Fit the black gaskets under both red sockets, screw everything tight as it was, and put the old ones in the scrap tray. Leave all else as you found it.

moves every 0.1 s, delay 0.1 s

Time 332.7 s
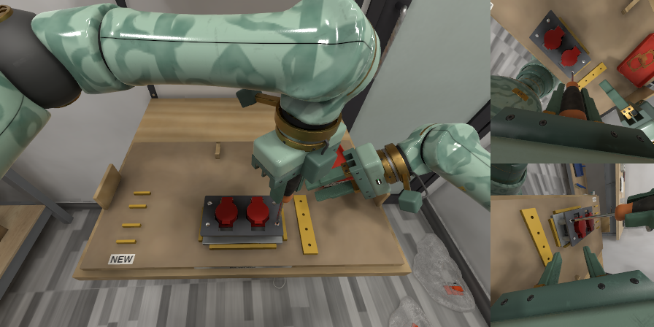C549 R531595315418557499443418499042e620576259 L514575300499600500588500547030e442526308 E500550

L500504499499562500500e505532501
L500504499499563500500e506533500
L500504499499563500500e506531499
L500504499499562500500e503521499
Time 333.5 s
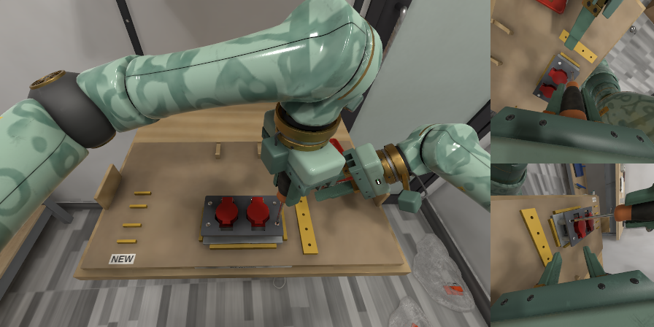C549 R531596315418557499443418499042e620577259 L514576301499600501530501405030e445542308 E500550

hold
hold
L500499500499497500500
L500495500499491500500
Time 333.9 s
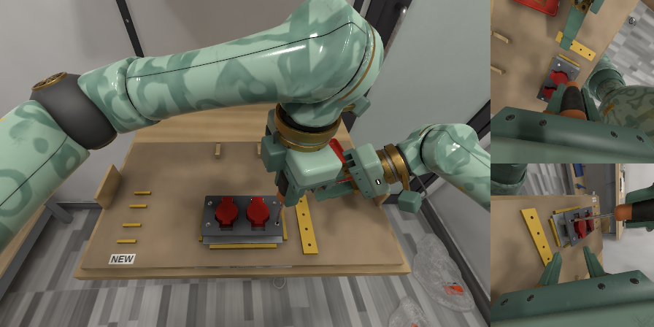C549 R531596315418557499443418499042e620577259 L514576301499600501530501405030e445542308 E500550

L500494499500476499500
L499496499500461499500
L499498500500449500500
L500499500500442500500e497474499
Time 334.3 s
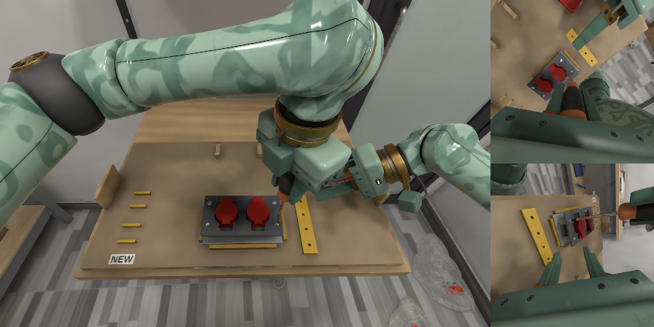C549 R531596315418557499443418499042e620577259 L514574300499600500573500432030e443533308 E500550

L500499500501439500500
L499499499501439500500
L499499499500440499500
L500499500500439499500
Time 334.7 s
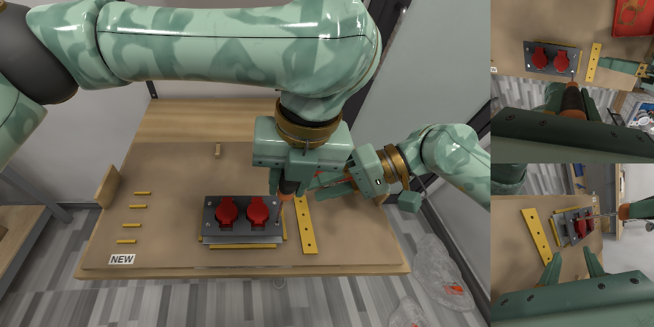C549 R531596315418557499443418499042e619577259 L514575300499600500600501504030e442524308 E500550

L500499500500440500500e499474494
L500499499500440500500
L500499499500439500500
L500499500500439499500
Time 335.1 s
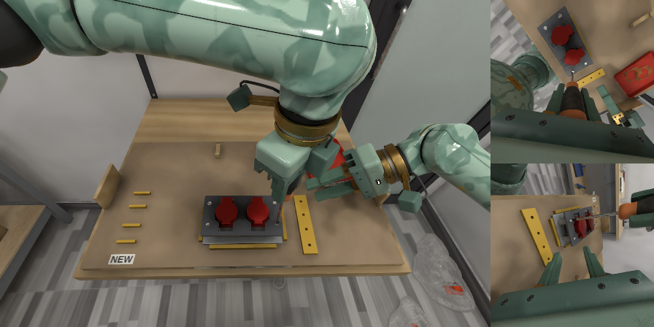C550 R531595315418557499443418499042e620576259 L514574300500600499551501586030e442510304 E500550

L500499500500440499500
L500499499500440500500
L500499499500439500500
L500499499500439500500
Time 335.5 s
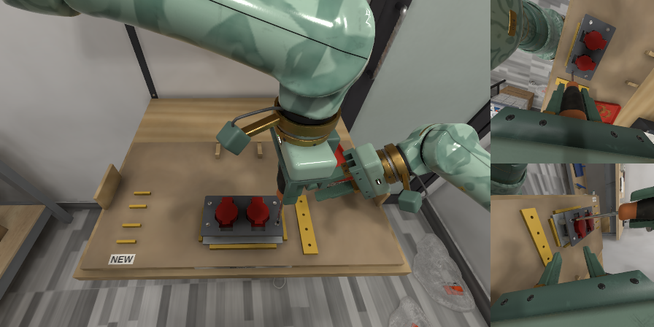C549 R531595315418557499443418499042e620577259 L514575300500600499464501593030e444498298 E500550

L499499499500440500500
L499499500500440500500
L500499500501439499500e507485488
L500499500501439499500e502495496
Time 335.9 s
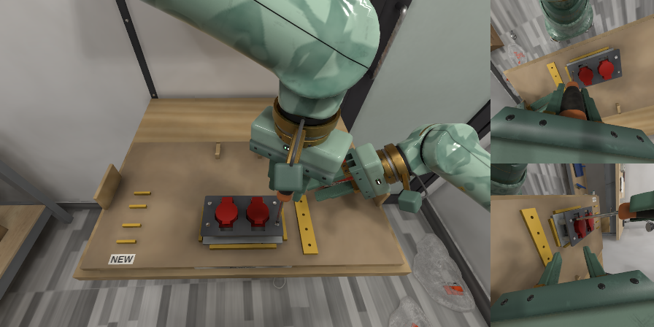C549 R531595315418557499443418499042e619577259 L514575300500600500405500531030e448489291 E500550

L499501499500440500500e502498498
L499503499500443500500e503499498
L500505499500464500500e501503502
L500506500500490499500e498508507
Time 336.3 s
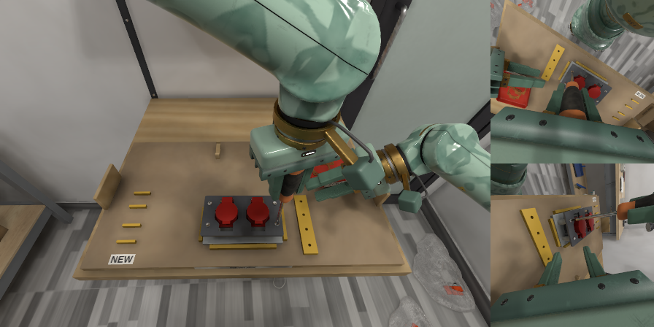C549 R531595315418557499443418499042e619576259 L514576300500600500409500458030e449489291 E500550

L500504500500521500500e494516513
L500504499500545500500e489522517
L500504500499557500500e488527519
L500504500499561500500e488531520
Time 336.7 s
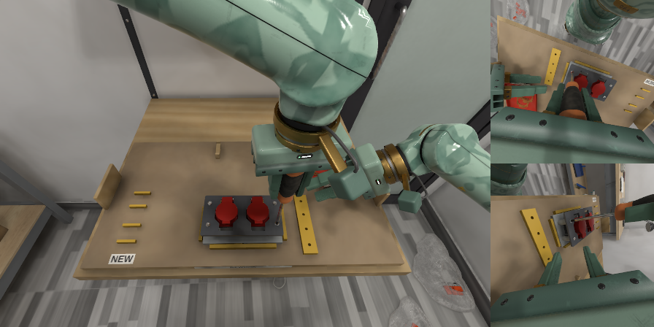C549 R531596315418557499443418499042e620577259 L514576300500600501400500497030e447493295 E500550

L500504500499562500500
L500504500499563500500
L500504500499562500500
L500504499499562500500
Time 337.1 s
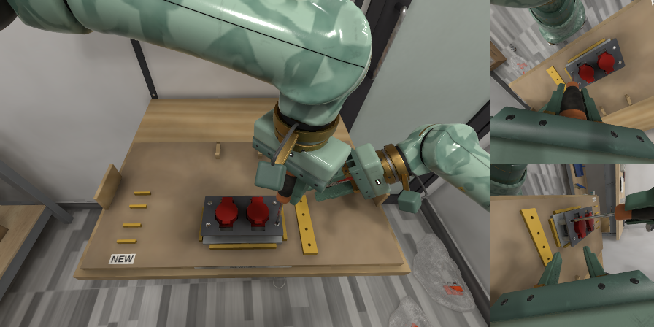C549 R531596315418557499443418499042e620577259 L514576300500600500435500576030e443505302 E500550

L500504499499563500500
L500504499499563500500
L500504499498562500500e497535509
L500504499498562500500e499532507
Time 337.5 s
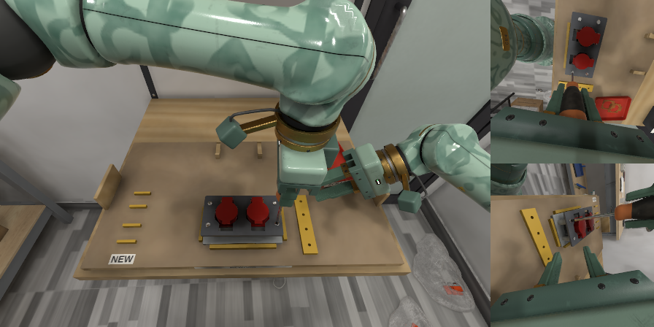C549 R531596315418557499443418499042e620577259 L514576300499600500518500598030e442516306 E500550

L500504499498563500500e500529505
L500504499499563500500e501530504
L500504499499562500500e502531503
L500504499498562500500e503532502
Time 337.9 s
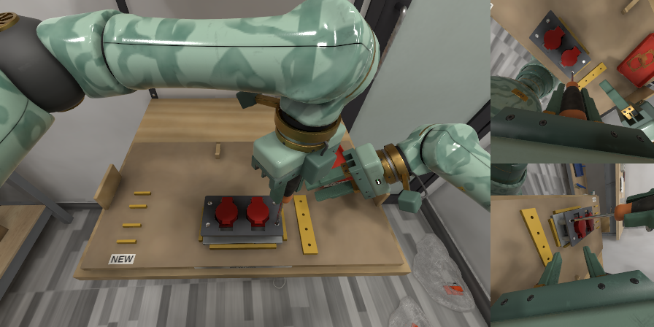C549 R531596315418557499443418499042e619577259 L514576301499600501593501537030e443530308 E500550

L499504499498562500500e504532501
L499504499499563500500e505532500
L500504499499563500500e505527499
L500504499499563500500e503516499
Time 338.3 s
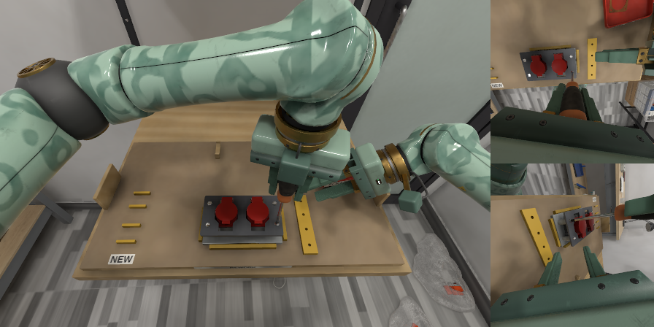C549 R531595315418557499443418499042e620576259 L514576300499600501587501451030e445540308 E500550

L500504499498562500500e500508499
L500504500498558500500e500507499
L500504499499538500500e501508499
Le500505500
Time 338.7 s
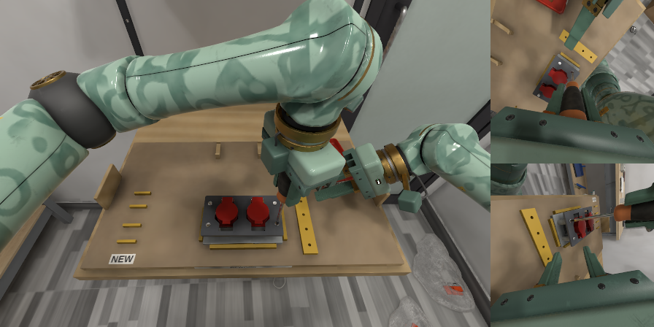C549 R531596315418557499443418499042e620577259 L514576301499600501533501406030e445542308 E500550

hold
L500504500499501500500
hold
L500503499
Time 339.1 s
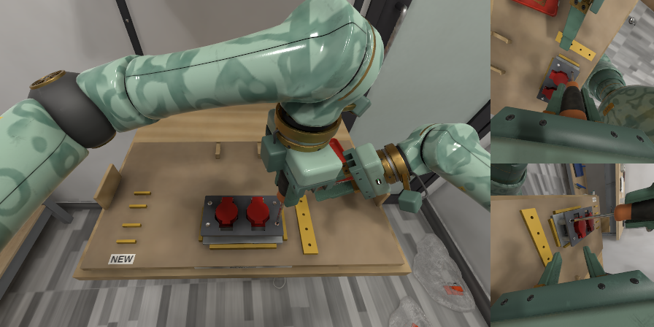C549 R531595315418557499443418499042e620576259 L514576301499600501528501404030e445541308 E500550

L499499499499497500500
L499495499499491499500
L499494499500476499500
L500496499500460500500
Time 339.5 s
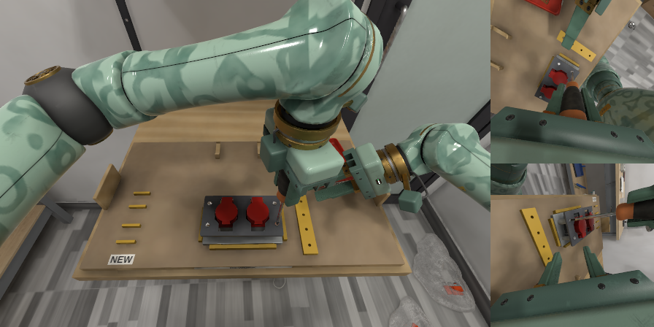C550 R531595315418557499443418499042e620576259 L514575300500600500538500407030e444540308 E500550

L500498500500449500500e496477500
L500499500500442500500
L500499500500440500500
L500499500501439500500
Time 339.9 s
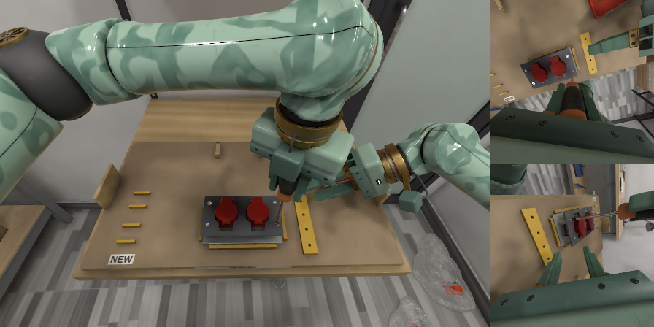C550 R531595315418557499443418499042e620576259 L514574300499600500592501460030e443530308 E500550

L499499500501439500500e497474496
L499499500500439499500
L500499499500440499500
L500499499500440500500
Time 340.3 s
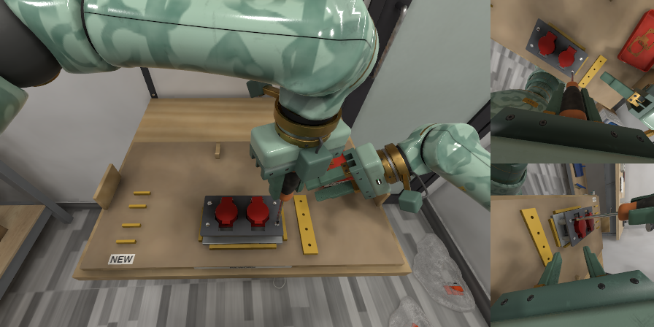C550 R531595315418557499443418499042e620576259 L514574300500600499589500546030e441519306 E500550

L500499499500440500500
L500499500500439500500
L500499500500439499500
L500499500501439499500
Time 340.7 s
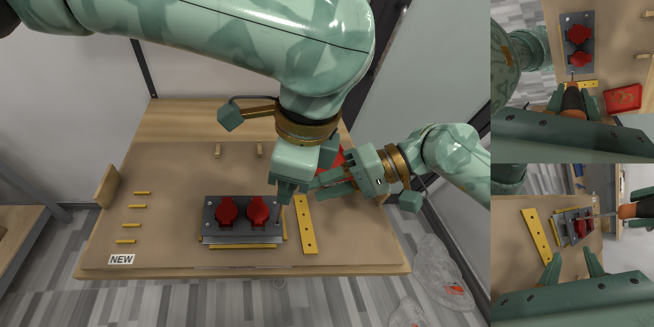C549 R531595315418557499443418499042e620576259 L514574300500600499520501598030e443506302 E500550

L499499499500440500500
L500499499500440500500
L500499499500439500500
L500499499500439500500
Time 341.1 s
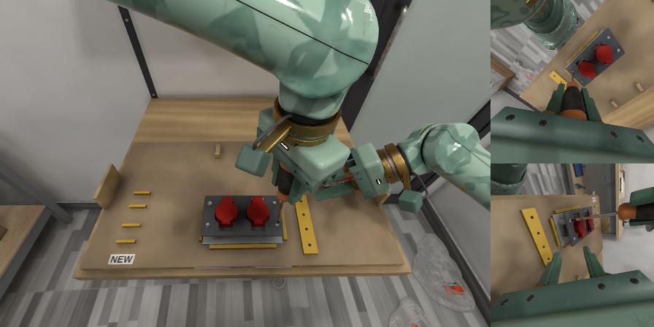C549 R531595315418557499443418499042e620576259 L514574300500600500428500569030e447492294 E500550

L499499499500439499500e507485488
L500499500501439499500e502495496
L499501500500440500500e500500500
L500503500500444500500e500503502
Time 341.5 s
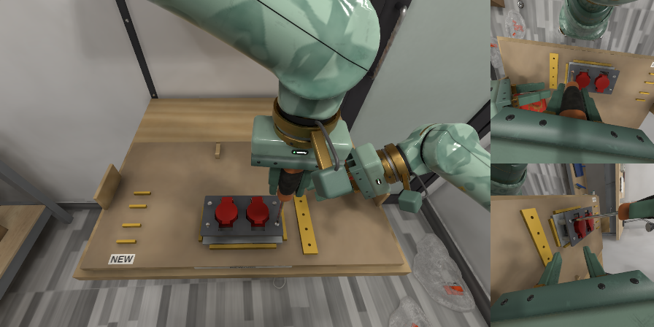C549 R531595315418557499443418499042e620576259 L514575300500600500401500487030e449488291 E500550

L500505499500464500500
L500506499500490500500
L500504499500521500500
L500504499500545500500
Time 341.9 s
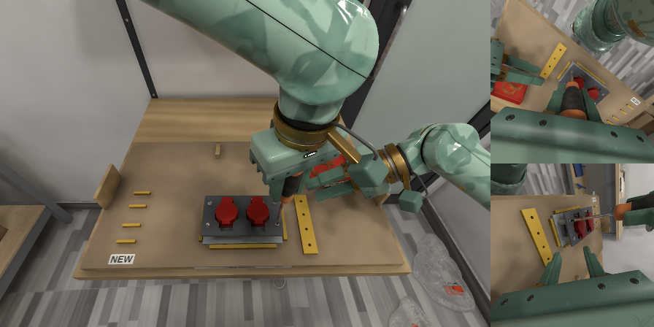C549 R531595315418557499443418499042e620576259 L514576300500600501405500468030e449490293 E500550

L500504500499557500500
L500504500499561500500
L500504500499562500500
L500504500499563500500
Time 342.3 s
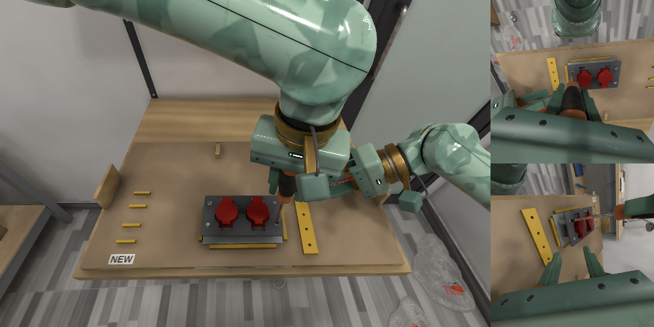C549 R531595315418557499443418499042e620576259 L514576300499600500408499540030e445498298 E500550

L500504500499563499500
L500504499499563499500
L500504499499562500500e496535512
L500504499499562500500e497537511
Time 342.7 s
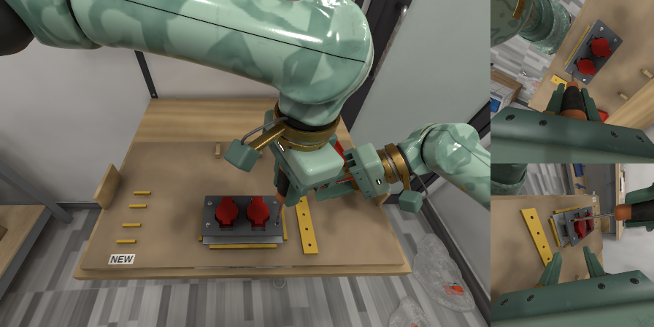C549 R531595315418557499443418499042e620576259 L514576300500600500485499599030e442513305 E500550

L500504499498562500500
L500504499498563500500
L500504499499562500500
L500504499499563500500
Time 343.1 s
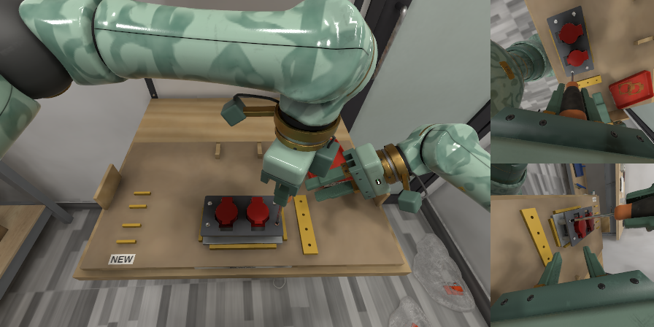C549 R531596315418557499443418499042e620577259 L514576300499600500559500581030e442522307 E500550

L500504499499563500500
L500504499498562500500
L500504499499562500500
L500504499499562500500e504532500
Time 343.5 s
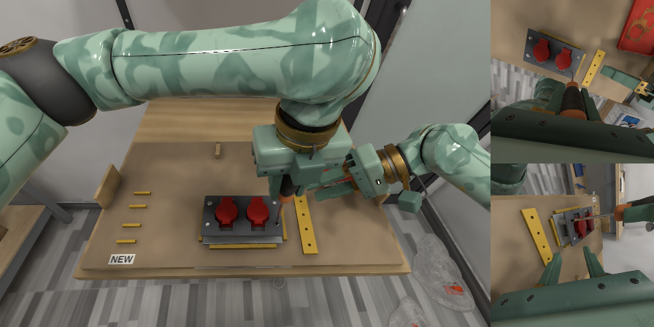C549 R531596315418557499443418499042e620577259 L514576300499600500600501505030e443533308 E500550

L500504499499563500500e505529499
L500504500498563500500e502518499
L500504500498562500500e500511499
L500504499499558500500e500509499
